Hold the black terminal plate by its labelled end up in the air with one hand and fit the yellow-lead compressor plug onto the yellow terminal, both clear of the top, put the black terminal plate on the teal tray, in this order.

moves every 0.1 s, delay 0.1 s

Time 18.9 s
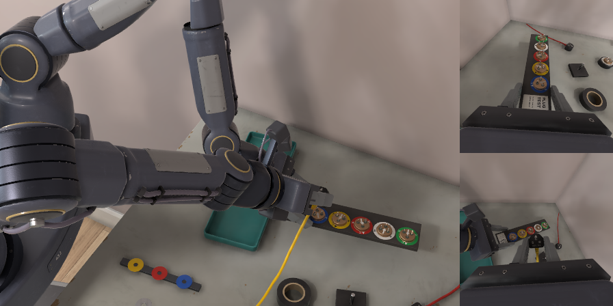C547 R535712427569562537568463436029e446628367 L538753450575562478471500404060e482645495

R484481497496485491500 L493452498514518499500e467451495
R480477495495481489500 L490442497517523499500
R480479496495479488500 L489447498518523499500
R482482497495479488500 L491456499518523499500
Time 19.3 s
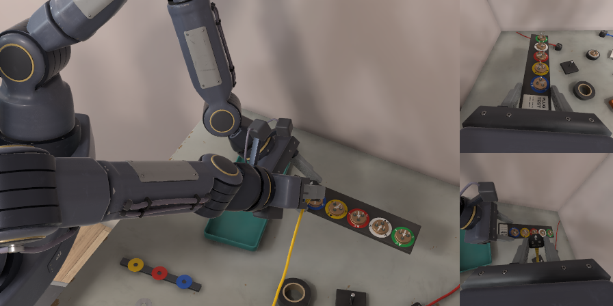C547 R530706426567557546574453451029e441628357 L535737450569567472451515414060e470629495

R482486497495480488500 L491464499518523499500
R482487498495480488500 L491468500518523499500
R481489498495479488500 L490471500518522499500
R481490498495479488500 L490474500517522500500
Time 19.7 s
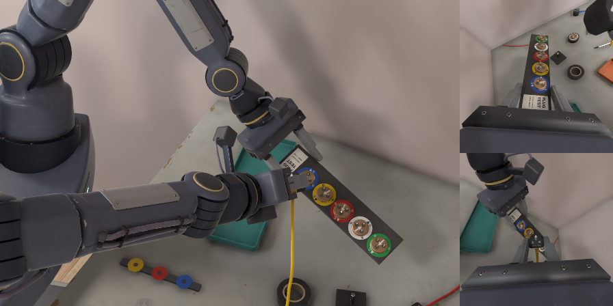C547 R523700425561550561575437478029e435631346 L531722450558575470426534443060e455616492

R481492498495480488500 L490475500517523500500
R482493500495480489500 L490478501518523500500
R483494500495480489500 L491478501518523499500
R485495501495479488500 L491479501517523499500
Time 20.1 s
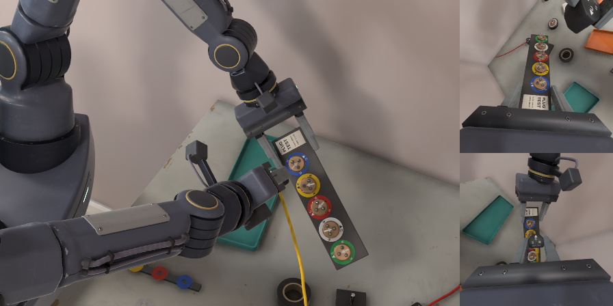C547 R516697424549546574565425504029e431634338 L527712450547584473412543481060e446611489

R486497503495479488500 L491479501517523500500e492496505
R490500507495480489500 L490480501517522500500e494497505
R494504511494480488500 L491478502517523500500e494497503
R499507515494480488500 L491479502516522500500e495498501
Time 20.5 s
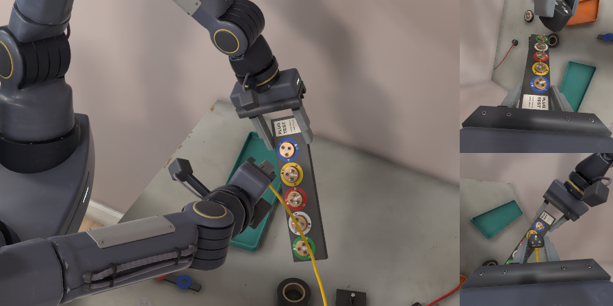C547 R510696425533545583547416527029e432638336 L524704450539591483412542523060e441608490

R502509516495481489500 L491480501516521500500e496499500
R502506511497488494500 L494487501510513500500
R500502505 L497493500503505500500
hold
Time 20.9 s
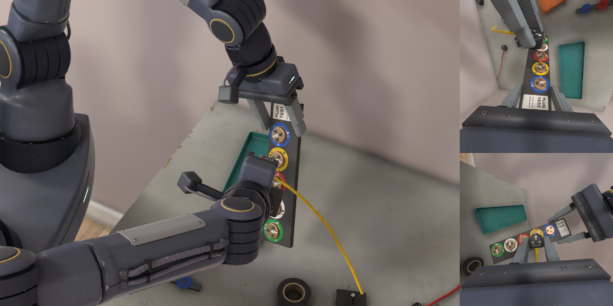C547 R511699430519547586527413541029e440643338 L521697451535594492422533554060e439607490

hold
hold
hold
R499499501 L499499501
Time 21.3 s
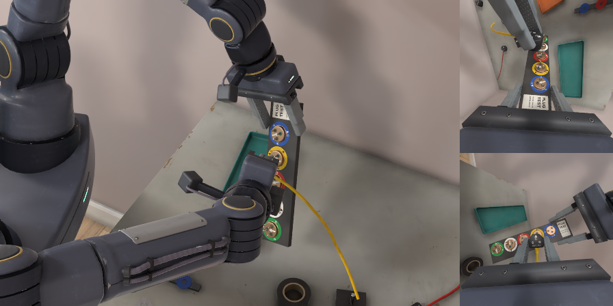C547 R511699431518547586526413542030e440643338 L521697451534594493423533555060e439607491

R499499502500500499500
L498499501
hold
hold
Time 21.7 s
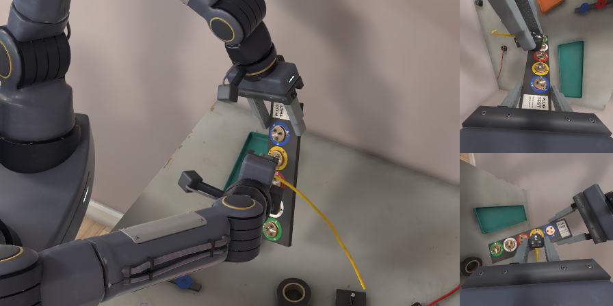C547 R511699431519547586526413542030e440643338 L521697451534594493423533555060e439607491

R499499500
hold
hold
hold
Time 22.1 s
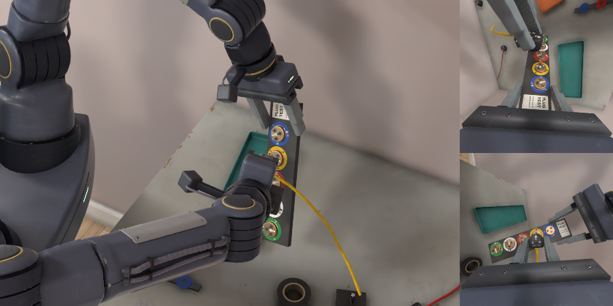C547 R511699431519547586526413542030e440643338 L521697451534594493423533555060e439607491

hold
hold
hold
hold
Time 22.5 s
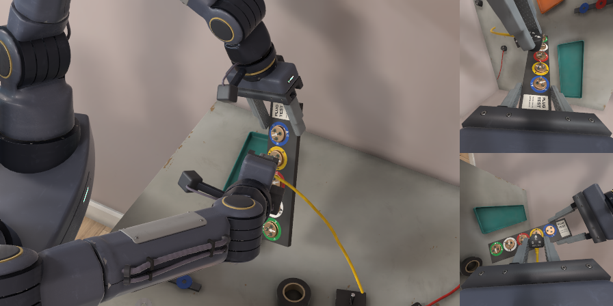C547 R511699431519547586526413542030e440643338 L521697451534594493423533555060e439607491

hold
R500506513
R502512524
R504513525
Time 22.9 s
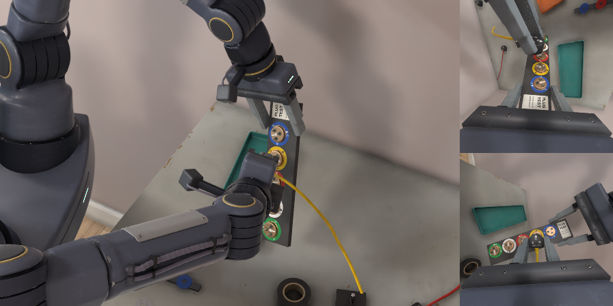C547 R511701435518547586526413542030e441644339 L520697451534594493423533555060e439607491

R506509517
R505505508
R502503504
R501501502
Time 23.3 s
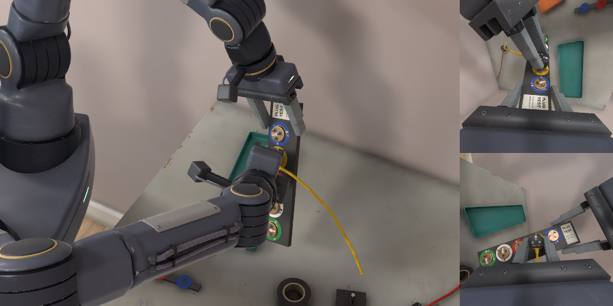C547 R514705441519547586526413542030e447647343 L521697451534594493423533555060e439607491

R501500503 L499498500499501501500
R501500502 L498498500
R500501502 L498498499
R500501502 L497498498
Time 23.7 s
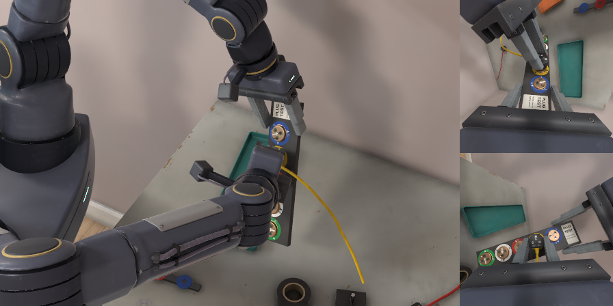C547 R514705441518547586526413542030e448647344 L521697452534594492423532556060e439608491

L497497498
R501500502
L496497497497501501500
R501501502
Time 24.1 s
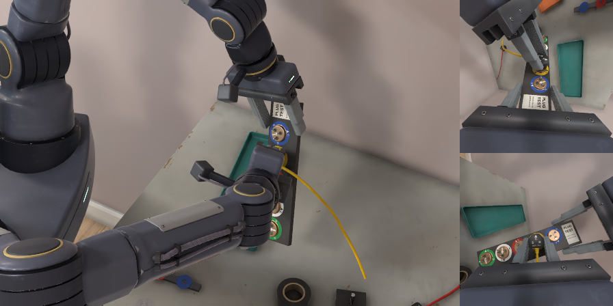C547 R515705442518547586526413542030e448648344 L521697452534594493423532556060e439608491

hold
hold
hold
hold
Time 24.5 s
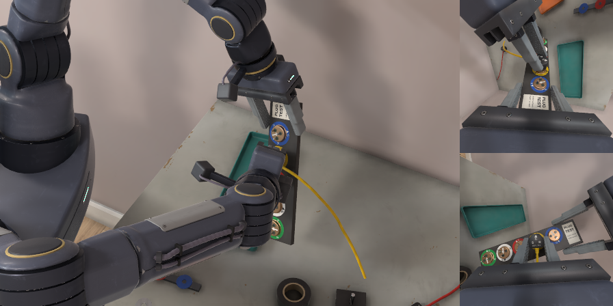C547 R515706442518547586526413542030e449648344 L521697451534594492423532556060e439607491

L498498499499500500500
R499499501500501500513 L499499500500500500500
hold
R499499500
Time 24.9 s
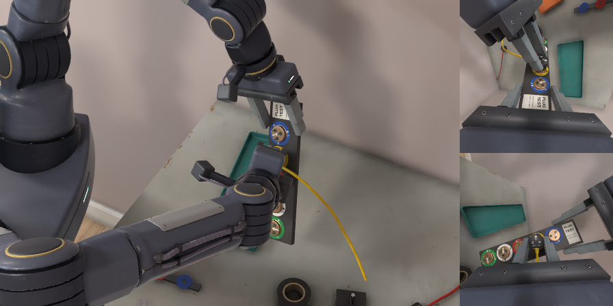C547 R515706442519547586526413542030e449648344 L521697451534594492423532556060e439607491

R499499500
R499498498
R496493489501501499500
R493488482503504499505
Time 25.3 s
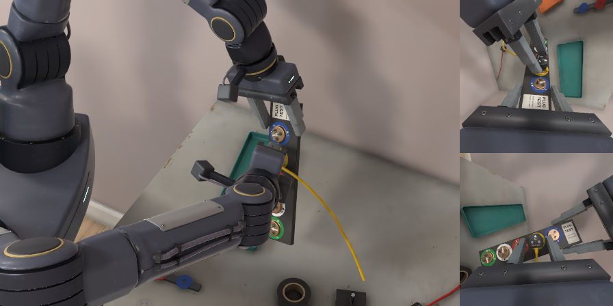C547 R515705441519547586526413542043e448647344 L521697451534594492423532556060e439608491

R491488489509512498500 L498497500499499500500
R491491503515520498505 L498497501499497500500
R490494512518523498500 L499496503499495501500
R491494513517522499505 L499496504499494502500
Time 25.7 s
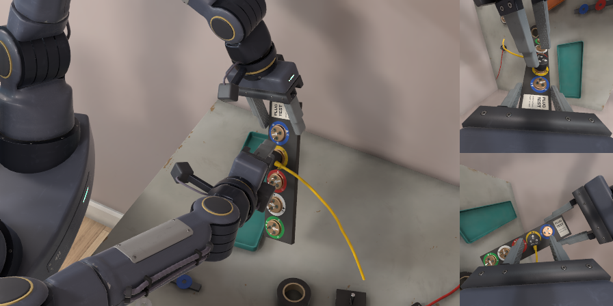C547 R512701438534536587530408527053e442652334 L520697452534594493422532554060e439607491

R491493513517521500500 L499495506499492502500
R492491512517520501500 L499495507499490503500
R493490511517518501500e508587504 L499494508499488503500
R494491510517517502505e509579517 L499494509499487503500
